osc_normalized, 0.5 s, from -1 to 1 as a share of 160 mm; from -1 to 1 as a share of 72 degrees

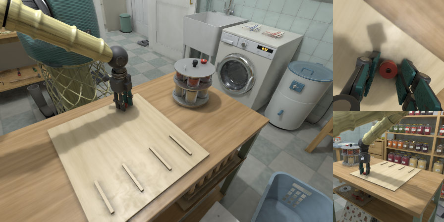R 641 -179 31, 0 0 -100, -5 100 0, 40. Base. Camera 1171 -624 565, -41 64 -65, 82 57 3

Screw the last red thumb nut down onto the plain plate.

[-0.002, 0.003, 0.043, 0.000, 0.000, 0.000, 0.64, 0.000, 0.000, 0.000]
